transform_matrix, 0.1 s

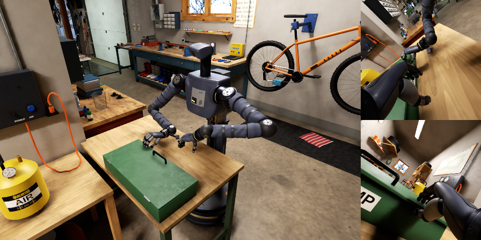R 506 -82 102, 80 1 -59, 59 0 80, 21, tips 15 29 125, 21 64 126, 4 64 126, -12 64 122, -27 66 110. L 371 163 153, 2 -17 -99, -15 97 -17, 62, tips 15 -8 125, 21 -85 126, 4 -85 125, -13 -86 122, -28 -88 110. Base. Camera 1134 964 926, -59 -67 -46, -74 67 -2
right matrix: -0.007 0.595 0.804 0.506 1.000 0.004 0.005 -0.082 0.000 0.804 -0.595 0.102; gripper: 0.021; thumb: 0.015 0.029 0.125; index: 0.021 0.064 0.126; middle: 0.004 0.064 0.126; ring: -0.012 0.064 0.122; little: -0.027 0.066 0.110
left matrix: -0.989 -0.147 0.024 0.371 -0.149 0.975 -0.167 0.163 0.001 -0.168 -0.986 0.153; gripper: 0.062; thumb: 0.015 -0.008 0.125; index: 0.021 -0.085 0.126; middle: 0.004 -0.085 0.125; ring: -0.013 -0.086 0.122; little: -0.028 -0.088 0.110
base: 0.000 0.000 0.000

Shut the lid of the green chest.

right matrix: -0.006 0.595 0.803 0.505 1.000 0.004 0.005 -0.082 0.000 0.803 -0.595 0.099; gripper: 0.018; thumb: 0.015 0.032 0.124; ring: -0.012 0.065 0.122; little: -0.027 0.067 0.110
left matrix: -0.989 -0.147 0.025 0.371 -0.149 0.975 -0.167 0.163 0.001 -0.168 -0.986 0.153; middle: 0.004 -0.085 0.126
